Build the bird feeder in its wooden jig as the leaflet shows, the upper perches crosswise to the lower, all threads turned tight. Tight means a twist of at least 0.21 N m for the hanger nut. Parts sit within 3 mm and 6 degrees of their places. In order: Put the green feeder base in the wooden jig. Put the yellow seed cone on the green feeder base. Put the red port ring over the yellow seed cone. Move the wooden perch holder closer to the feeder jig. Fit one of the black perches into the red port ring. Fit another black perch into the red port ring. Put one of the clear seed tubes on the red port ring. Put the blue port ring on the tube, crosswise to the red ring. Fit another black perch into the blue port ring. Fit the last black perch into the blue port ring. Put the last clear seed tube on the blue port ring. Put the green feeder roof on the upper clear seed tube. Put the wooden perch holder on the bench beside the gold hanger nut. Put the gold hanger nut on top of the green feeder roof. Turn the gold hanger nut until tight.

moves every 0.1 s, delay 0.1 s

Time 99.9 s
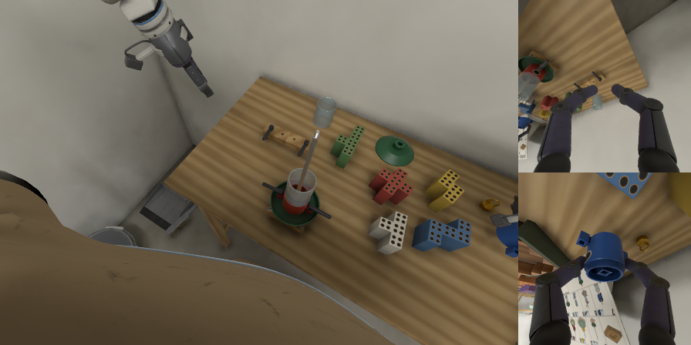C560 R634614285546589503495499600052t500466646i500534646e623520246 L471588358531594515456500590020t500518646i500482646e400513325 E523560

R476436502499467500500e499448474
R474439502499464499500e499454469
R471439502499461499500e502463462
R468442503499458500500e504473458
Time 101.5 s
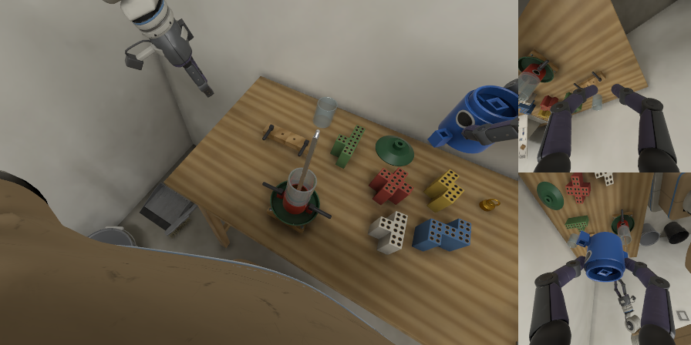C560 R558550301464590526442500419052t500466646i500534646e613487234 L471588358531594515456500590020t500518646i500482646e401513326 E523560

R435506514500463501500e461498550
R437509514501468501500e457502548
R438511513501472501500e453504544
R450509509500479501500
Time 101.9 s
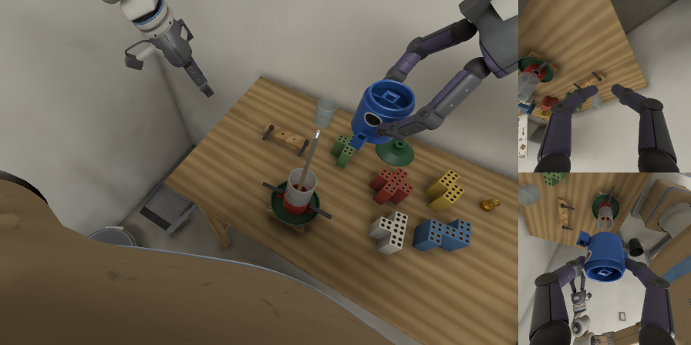C560 R533553307456590507485500401052t500466646i500534646e596487253 L471588358531594515456500590020t500518646i500482646e401513325 E523560

R464507506500486501500
R481504503501493501500
R493501500501497501500
hold
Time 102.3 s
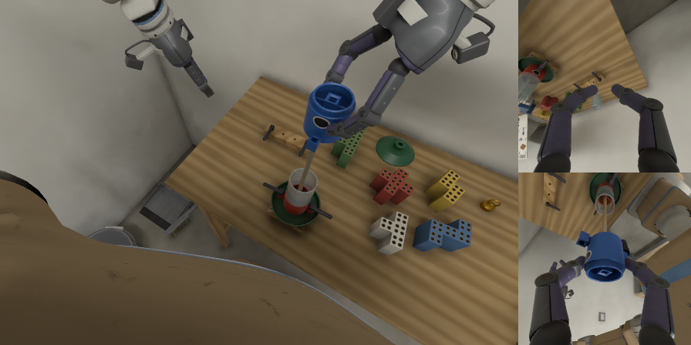C560 R523556309456590500499500400052t500466646i500534646e588488259 L471588358531594515456500590020t500518646i500482646e401513325 E523560

hold
hold
hold
hold
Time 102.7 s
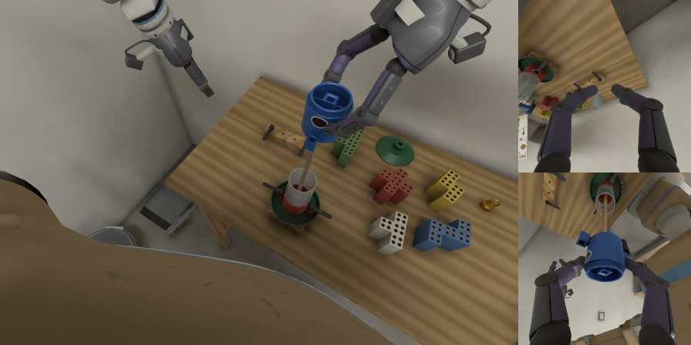C560 R522556309455589500499500400052t500466646i500534646e588488259 L471588358531594515456500590020t500518646i500482646e401513325 E523560

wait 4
R502499498
hold
hold
hold
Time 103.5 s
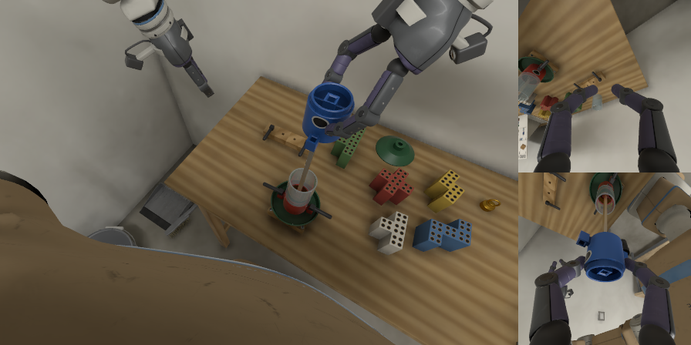C560 R523556309455589500499500400052t500466646i500534646e588488259 L471588358531594515456500590020t500518646i500482646e401513325 E523560

R499505499500499501500
R498513500500499502500
R499520500
R501522499
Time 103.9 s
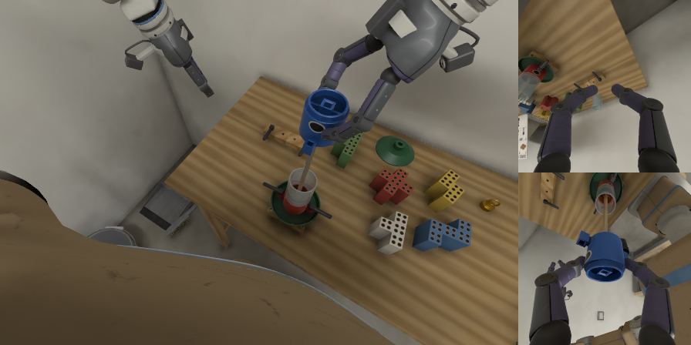C560 R522561310454589500500500400052t500466646i500534646e589491261 L471588358531594515456500590020t500518646i500482646e401513325 E523560

R501520497
R500516497
R500514498
R500515498
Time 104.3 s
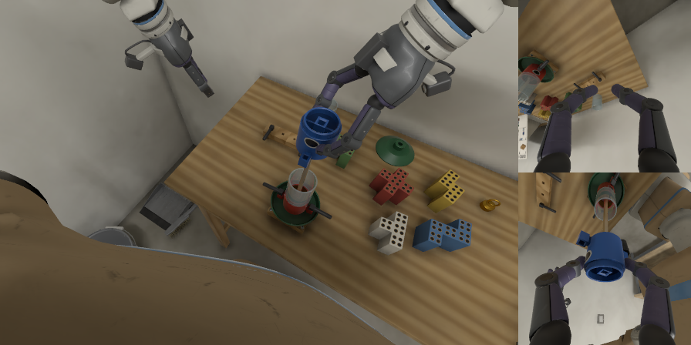C560 R522569309454589500500500400052t500466646i500534646e590495263 L471588358531594515456500590020t500518646i500482646e401513325 E523560

R501521499
R501529499
R501539498
R500546498
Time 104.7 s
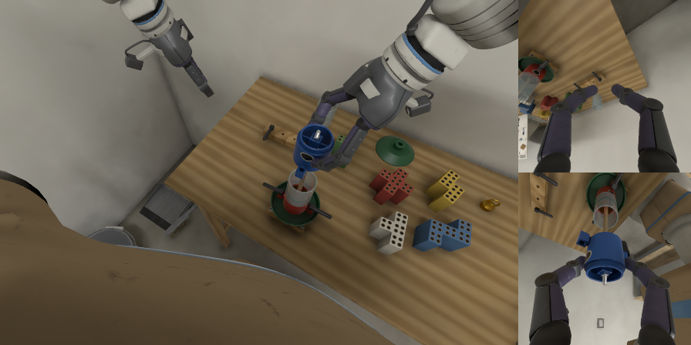C560 R522581310454589500500500400052t500466646i500534646e591502267 L471588358531594515456500590020t500518646i500482646e401513325 E523560

R500543498e497524512
R500533498
R500521498
R501513498
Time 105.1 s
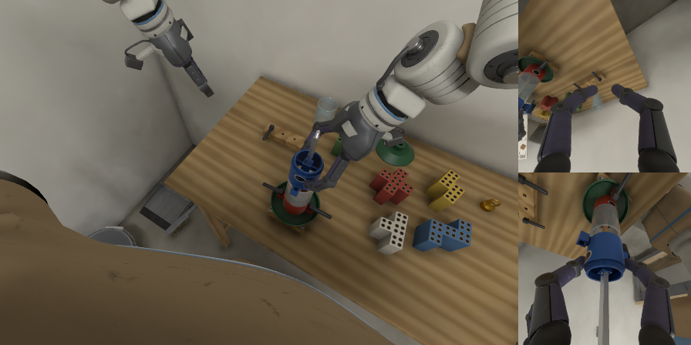C560 R522596309454589500500500400052t500466646i500534646e590510271 L471588358531594515456500590020t500518646i500482646e401513325 E523560

R501506498
hold
hold
hold
Rt500511498i500484497 L509503500500498500500
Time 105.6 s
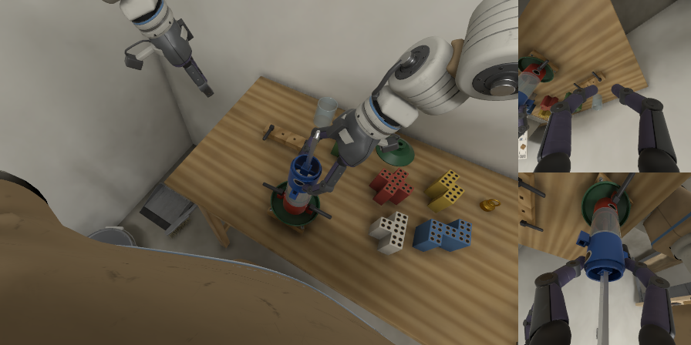C560 R522598309454589500500500400052t500466646i500534646e591511271 L471588358531594515456500590020t500518646i500482646e401513325 E523560

Rt500501500i500499500 L519509503499495501500
Rt500498500i500502500 L534518507498489504500
Rt500496500i500504500 L548525510497482505500
Rt500490500i500510500 L555531512496477506500
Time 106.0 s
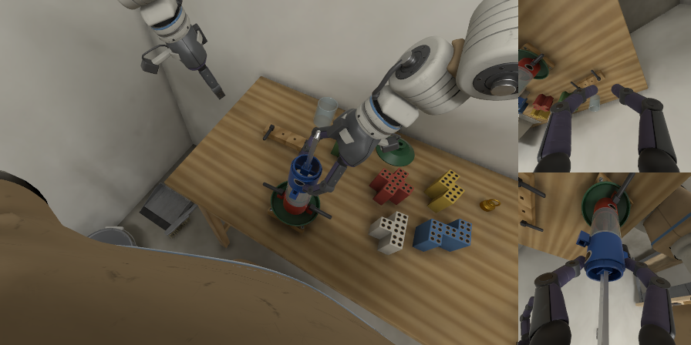C560 R522598309454589500500500400056t500464646i500537646e591511271 L481594360526595516446500584020t500518646i500482646e418513332 E523560

R501498499t500490500i500510500 L556536513495474506500e587515513
R504491498t500494500i500506500 L551540512495474506500e585524504
R508483498 L544541511496477504500
R514474498 L530534507497484502500
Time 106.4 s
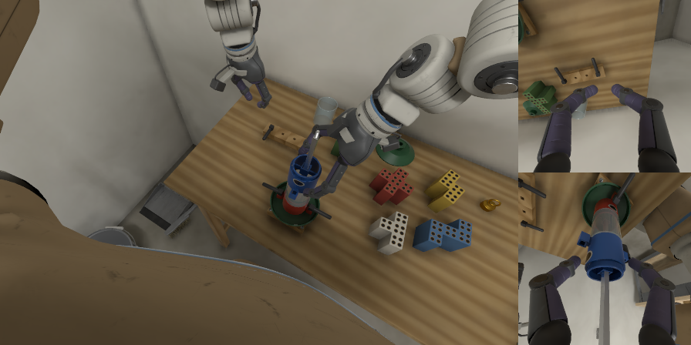C560 R523595309454589500500500400074t500455646i500545646e591509269 L501610365511598514421500561020t500518646i500482646e450522334 E523560

R521470498500502500500 L517523505499491501500
R533472496500508499500 L506511502
R544478493500515498500
R555485491499522498500e538488467
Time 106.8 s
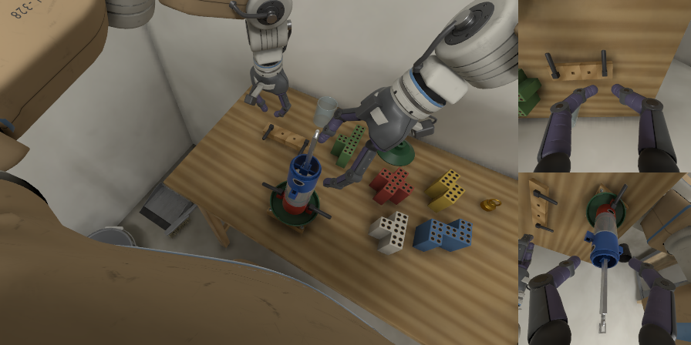C560 R534584308455589504492500400074t500455646i500545646e601502261 L508618368508599513414500551020t500518646i500482646e459528333 E523560

R561491490499528498500 L500498499
R564497489498532497500
R565501488498534496500
R563503488498535496500
